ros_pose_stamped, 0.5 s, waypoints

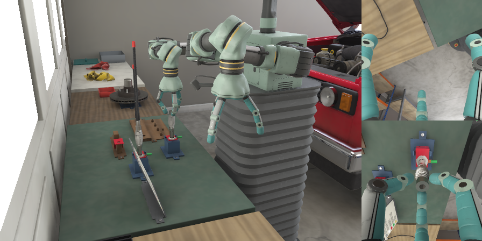R 430 -54 190, 0 0 -100, -85 53 0, 30, tips 0 -23 147, 20 12 147, -20 12 147. L 444 443 303, 0 0 -100, 0 -100 0, 142, tips 0 82 147, 71 -41 147, -71 -41 147. Base. Camera 840 1120 617, -34 -87 -35, -93 36 0
right_pose: {position: {x: 0.4297, y: -0.0544, z: 0.1902}, orientation: {x: 0.486, y: -0.874, z: 0.002, w: 0.002}}
right_gripper: {position: 0.0301}
right_thumb: {thumb_x: 0.0000, thumb_y: -0.0232, thumb_z: 0.1469}
right_index: {index_x: 0.0198, index_y: 0.0117, index_z: 0.1469}
right_middle: {middle_x: -0.0198, middle_y: 0.0116, middle_z: 0.1466}
left_pose: {position: {x: 0.4443, y: 0.4433, z: 0.3030}, orientation: {x: 1.000, y: 0.000, z: -0.001, w: 0.000}}
left_gripper: {position: 0.1421}
left_thumb: {thumb_x: 0.0000, thumb_y: 0.0820, thumb_z: 0.1466}
left_index: {index_x: 0.0711, index_y: -0.0410, index_z: 0.1465}
left_middle: {middle_x: -0.0711, middle_y: -0.0410, middle_z: 0.1465}
base: {forward: 0.0000, left: 0.0000, turn_left: 0.000}

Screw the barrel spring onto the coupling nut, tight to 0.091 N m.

right_pose: {position: {x: 0.4295, y: -0.0547, z: 0.1900}, orientation: {x: 0.905, y: -0.425, z: 0.000, w: 0.001}}
right_gripper: {position: 0.0299}
right_index: {index_x: 0.0204, index_y: 0.0119, index_z: 0.1469}
right_middle: {middle_x: -0.0198, middle_y: 0.0117, middle_z: 0.1467}
left_pose: {position: {x: 0.4445, y: 0.4434, z: 0.3030}, orientation: {x: 1.000, y: 0.000, z: -0.001, w: 0.000}}
